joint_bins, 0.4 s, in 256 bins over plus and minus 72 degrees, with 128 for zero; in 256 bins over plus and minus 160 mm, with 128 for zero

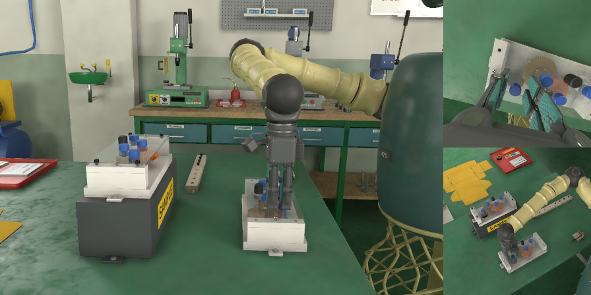R joints 107 7 83 105 106 81 -78, 561 226 949, -1 0 -100, -12 -99 0, 36. Torso joints 552. Base. Camera 761 1029 1271, -9 -97 -25, -100 9 2

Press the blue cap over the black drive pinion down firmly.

128 128 128 128 128 128 128 82 128 128 128 128
